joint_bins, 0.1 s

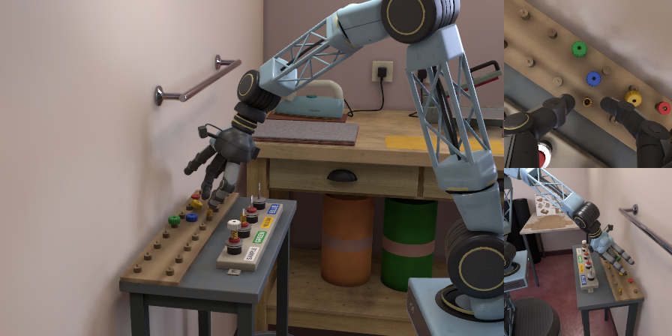R joints 12 13 -29 111 38 48 6, 621 -302 64, 42 12 -90, 36 -93 5, 34, tips 0 -30 176, 30 125 157, 0 27 178, -30 124 157. Torso joints 273. Camera 495 1294 607, 2 -96 -28, -100 -2 0

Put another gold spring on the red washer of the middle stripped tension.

129 129 129 130 130 126 126 42 128 129 128 128 128 128 128 126 128 128 128 128 128
